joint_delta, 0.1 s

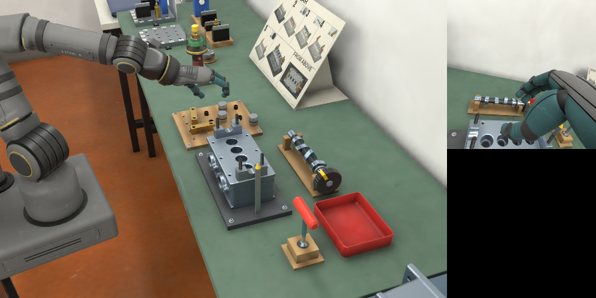R joints 54 -30 32 131 48 22 -6, 458 -70 242, 47 20 -86, 73 -64 25, 44, tips 13 12 104, 20 68 105, 5 68 105. Torso joints 515. Base. Camera 54 -957 784, 35 73 -59, 89 -46 -4

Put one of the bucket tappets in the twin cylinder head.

R649438690484400483628501t500500500i500500500m500500500
